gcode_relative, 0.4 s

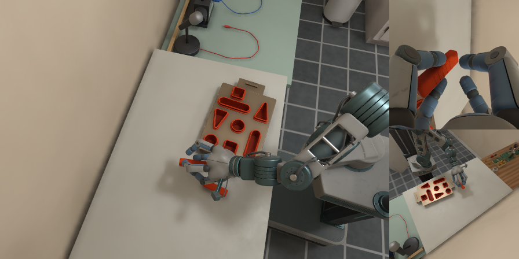R 613 267 125, 82 -3 -57, 37 -73 57, 37, tips 0 -30 157, 24 0 155, 0 26 155, -30 0 157. Base. Camera 522 534 961, 13 -41 -91, -95 -32 1

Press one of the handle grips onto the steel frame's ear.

G91 G1 X-30.0 Y-42.2 Z-13.0 A-0.2 B0.3 C-10.3 S34.3
